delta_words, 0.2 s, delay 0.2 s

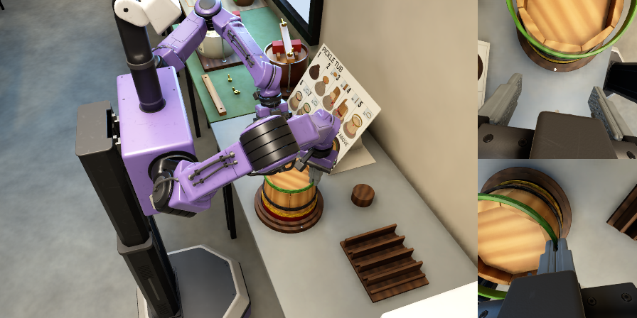R 181 904 753, 0 100 0, 84 0 -54, 4. L 75 898 921, 11 93 -34, -96 1 -29, 92. Base. Camera 1084, -4 73 68, 100 5 0

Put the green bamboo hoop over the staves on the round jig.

R down 12 tipaway 0 open 14 L right 0 B500500500
